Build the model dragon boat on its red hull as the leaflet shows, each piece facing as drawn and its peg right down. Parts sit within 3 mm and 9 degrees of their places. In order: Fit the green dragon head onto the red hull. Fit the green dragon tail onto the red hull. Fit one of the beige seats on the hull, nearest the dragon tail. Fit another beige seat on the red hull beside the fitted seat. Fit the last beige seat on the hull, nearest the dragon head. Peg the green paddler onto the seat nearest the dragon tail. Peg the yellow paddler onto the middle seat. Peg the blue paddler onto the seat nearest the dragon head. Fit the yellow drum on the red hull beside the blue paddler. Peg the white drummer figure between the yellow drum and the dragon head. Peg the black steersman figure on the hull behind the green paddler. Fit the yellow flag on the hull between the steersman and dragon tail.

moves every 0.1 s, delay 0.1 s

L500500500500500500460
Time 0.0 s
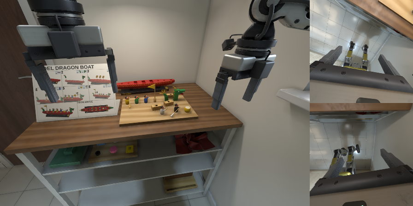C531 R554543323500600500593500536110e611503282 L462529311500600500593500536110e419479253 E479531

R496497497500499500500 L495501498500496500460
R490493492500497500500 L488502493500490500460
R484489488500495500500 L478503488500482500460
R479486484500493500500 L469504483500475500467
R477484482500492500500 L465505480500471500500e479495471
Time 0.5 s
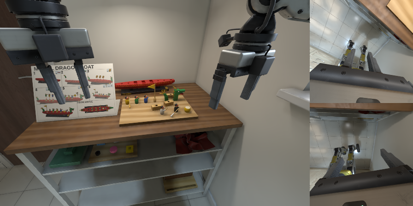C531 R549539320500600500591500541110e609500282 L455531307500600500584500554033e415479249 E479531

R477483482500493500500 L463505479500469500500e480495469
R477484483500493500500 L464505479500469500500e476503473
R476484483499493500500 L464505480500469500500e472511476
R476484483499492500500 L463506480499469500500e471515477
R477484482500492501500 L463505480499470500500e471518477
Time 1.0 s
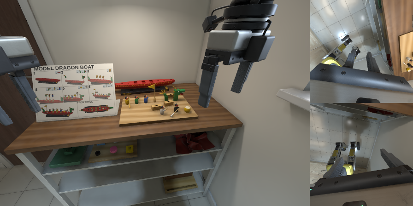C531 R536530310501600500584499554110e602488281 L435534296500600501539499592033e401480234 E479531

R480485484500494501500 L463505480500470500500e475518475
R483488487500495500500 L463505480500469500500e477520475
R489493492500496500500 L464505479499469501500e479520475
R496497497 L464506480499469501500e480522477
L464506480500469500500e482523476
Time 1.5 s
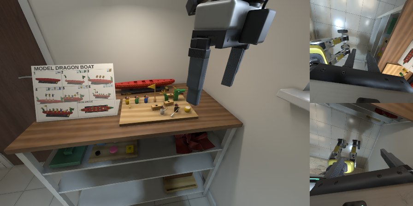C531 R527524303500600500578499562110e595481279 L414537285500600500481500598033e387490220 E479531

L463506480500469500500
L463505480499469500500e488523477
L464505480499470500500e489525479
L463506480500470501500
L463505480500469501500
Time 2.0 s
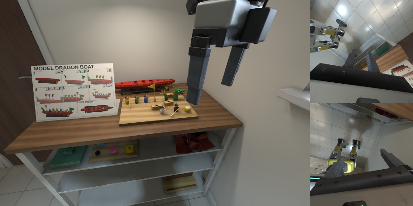C531 R527524303500600500578500562110e594481279 L394540274501600500429500571033e379503207 E479531

L464506479499469500500e493525483
L464507480499469500500
L464509481500470501500
L465510481500470501500
L472512484499477500500
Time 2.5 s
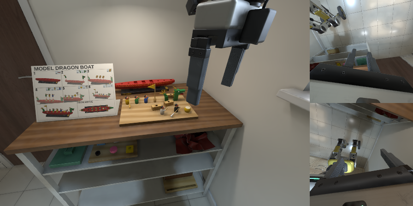C531 R527524303500600500578500562110e595481279 L374544262500600500402500519033e376517197 E479531

L483514490499488500500
L492511496500495501500
hold
hold
L500500500
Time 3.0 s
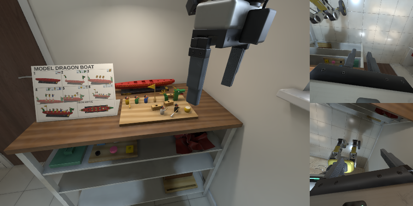C531 R527524303500600500578500562110e594481279 L367549259500600500400500500033e375523193 E479531

hold
R500499500 L500499500
R500495500e500495501 L500494500e500496501
R500487500e500486501 L500486500e500487501
R500479500e499479500 L500479500e500480500
R500475500e499477499 L500475500e500477501
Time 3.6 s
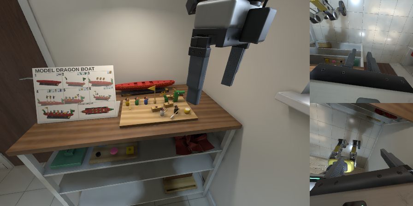C531 R527524303500600500578500562110e594482279 L367548259500600500400500501033e375525193 E479531

R500474500e499478499 L500474500e500476501
R500477500e499479500 L500477500e500478501
R500482500e500480501 L500482500e500481500
R500489500e501484501 L500490500e500485498
Le500493499
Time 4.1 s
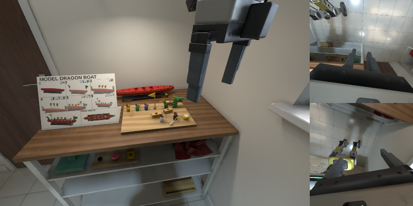C531 R527523303500600500578500562110e594481279 L367548259500600500400500501033e375524194 E479531

hold
hold
hold
hold
B503500498
B513500492
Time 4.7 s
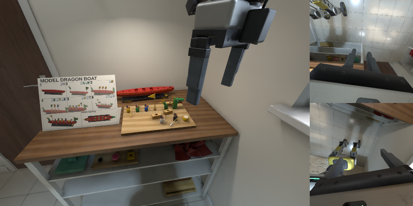C531 R527524303500600500578500562110e594481279 L367549259500600500400500501033e375523193 E479531

B527500483
B540499474
B551498467
L500500502 B557498463
B558498463
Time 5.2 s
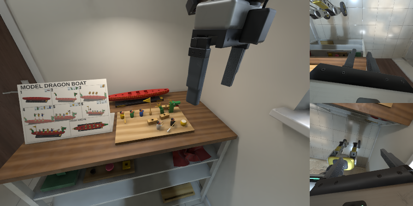C531 R527524303500600501578500562110e594481281 L367549259500600500400500501033e374524198 E479531

B554498465
R501500499 B547499469
B537499476
B524499484
R500499498 L501499497
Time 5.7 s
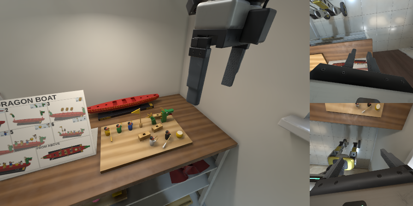C531 R527524303500600500578500562110e595481279 L367549259500600500400500501033e375523193 E479531

L501499497
hold
hold
hold
hold
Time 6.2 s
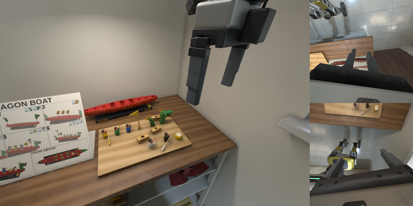C531 R527524303500600500578500562110e594481280 L367549259500600500400500501033e375524194 E479531

hold
hold
B500500496
B501500488
B503500480
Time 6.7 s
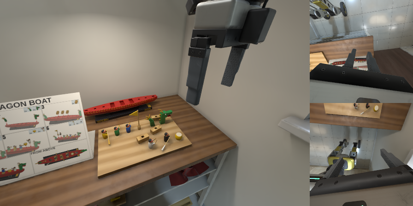C531 R527524303500600500578500562110e594481279 L367549259500600500400500501033e375523193 E479531

L500500501 B505500472
B506500464
B507500456
R501500500 L501500500 B507499450
R501500500 L501500501 B508499444
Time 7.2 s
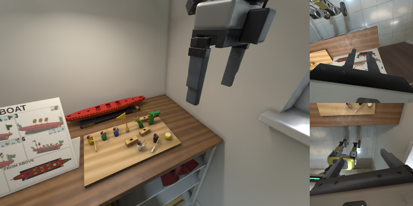C531 R527524303500600500578500562110e594481279 L367549259500600500400500501033e375523194 E479531

B509500438
B510500432
R500500500 B511499428
B512499425
B512499423
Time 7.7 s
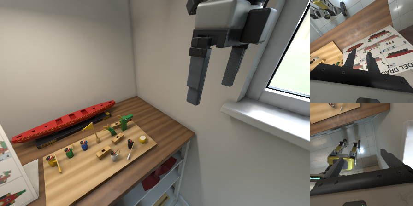C531 R528524303500600500578500562110e595481279 L367549259500600500400500501033e375523194 E479531

L500500501 B512499421
B512499419
B512499419
B512499420
B511499422
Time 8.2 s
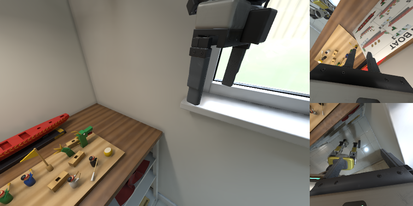C531 R528524303500600500578500562110e596481277 L367549259500600500400500501033e374523199 E479531

B511499424
B511499427
B510500431
L500500499 B509500436
B509500442
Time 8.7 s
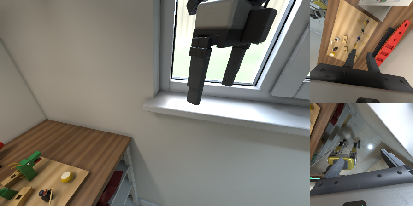C531 R528524303500600500578500562110e595481279 L367549259500600500400500501033e375523194 E479531

B508499448
B507499454
B506500461
B505500469
L499500499 B503500477
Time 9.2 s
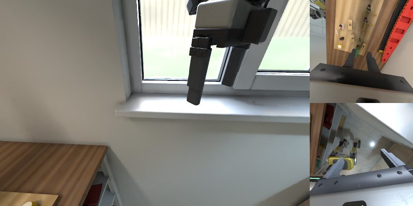C531 R528524303500600500578500562110e595481279 L367549259500600500400500501033e375523194 E479531

R499500500 B502500485
L500500498
hold
hold
hold
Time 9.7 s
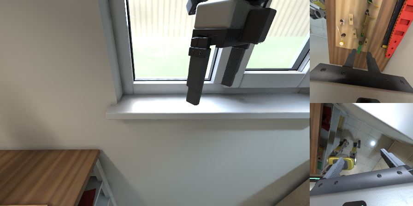C531 R527524303500600500578500562110e595481279 L367549259500600500400500501033e375524193 E479531

hold
E504501
E522503
E550507
E582512
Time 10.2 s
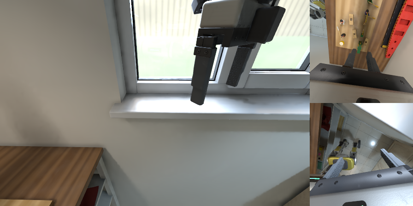C531 R531524302500600500581500558110e597480275 L368549265500600500400500506033e374523200 E482532

E611516
E634519
E646520
E648521
E638520
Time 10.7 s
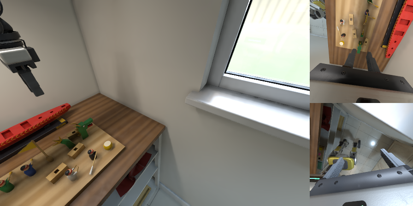C536 R566522274500600500600500505110e606479215 L409547331500600500419500559033e378522273 E514536

E619517
E591513
E556508
hold
hold
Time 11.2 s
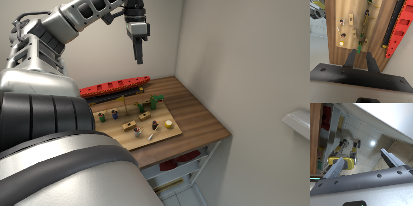C541 R579520227500600500584500445110e578477156 L487545366500600500469500595033e428520337 E550541

hold
hold
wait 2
L501508500501500497517
L502517501502500493500
L503528502503500489500
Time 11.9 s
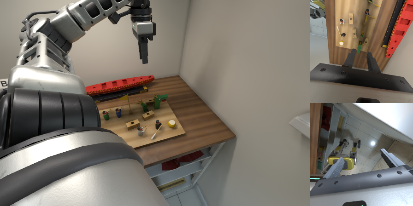C541 R579520226500600500582500443110e576477155 L490546366502600501471500596049e429521339 E552542

L503535502505500485500
L503538502505499484500
L504538502505499483500
L504539501505500483500
L504538501505500484500
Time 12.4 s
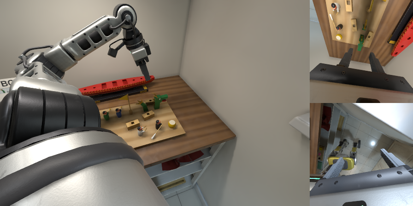C541 R579520226500600500582500443110e577477155 L492565367528595509470500595050e418541330 E552542

L504537502505500484500
L503536502505500485500e489533469
L504528502504500489500e495524478
L506518502502500494500e499511491
L504509501
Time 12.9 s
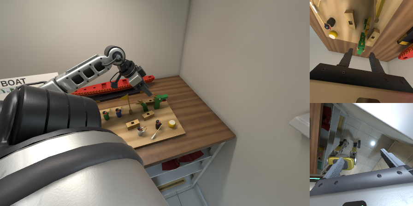C541 R579520226500600500582500443110e577477155 L494584368553583517471500596050e411558315 E552542

hold
hold
L500500500
hold
L502503501
L505507502
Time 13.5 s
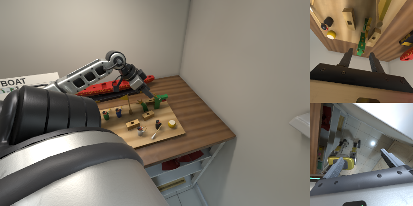C541 R579520226500600500582500443110e577477155 L495587369555582517470500596050e411559314 E552542

L509512503e500489507
L513518504e500480512
L514521504500499500500e502479514
L514521504e504480515
L511518504e505482514
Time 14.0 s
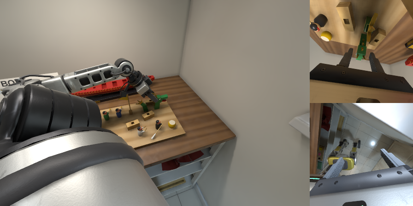C541 R579520226500600500582500443110e577477155 L501596370554582517470500595050e411552319 E552542

L508512503e505486511
L504506502e504491507
L501503500e501497502
hold
hold
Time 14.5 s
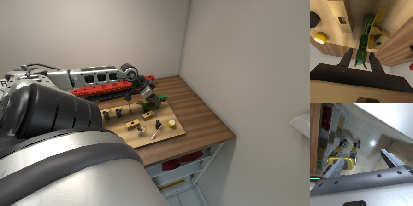C541 R579520226500600500582500443110e577477155 L504601371555582517470500595050e413545325 E552542

L500499500500500500460
L500500500500500500460
L500500500500500500462
hold
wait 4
L500494500
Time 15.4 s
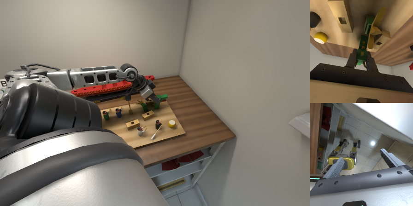C541 R579520226500600500582500443110e577477155 L504600371555582517470500595027e413545324 E552542

L500486501e500492502
L499476508e500486504
L498469517e503485507
L495470531500499500500e508486511
L493475542
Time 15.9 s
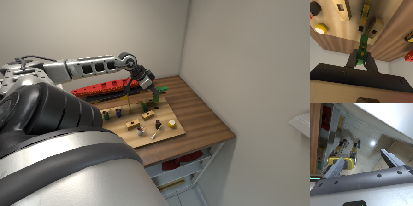C541 R579520226500600500582500443110e577477155 L504591375555582518470500595027e414540326 E552542

L491480549500498500500
L491483551
L491485550501498500500
L491486550501498500500
L490488551500498500500
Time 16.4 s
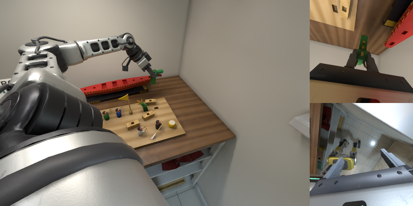C541 R579520226500600500582500443110e577477155 L499579404554582519467500594027e423532335 E552542

L490490550500498501500
L492494542501498501500
L493497533501498500500
L493498529
L496503523
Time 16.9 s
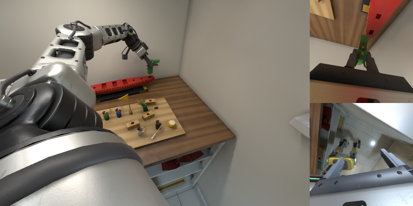C541 R579520226500600500582500443110e577477155 L494575427554582520464501593027e443524346 E552542

L498512513
L498513505
hold
hold
hold
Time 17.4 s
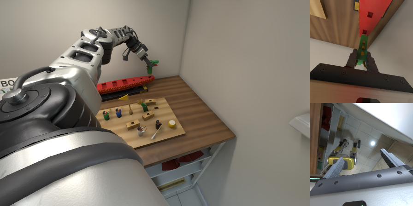C541 R579520226500600500582500443110e577477155 L494579432554582520464500593027e456528349 E552542

hold
L499501501
L500504501500499500500
L501505500
L500505500
L500505500
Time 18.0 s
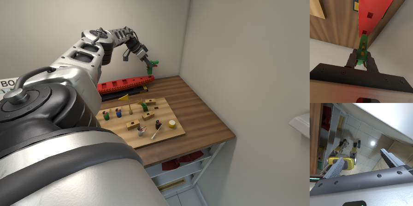C541 R579520226500600500582500443110e577477155 L494580432553582521463500593027e456528349 E552542

L501506500
L501506500
L500505500
L500505500
L500505500
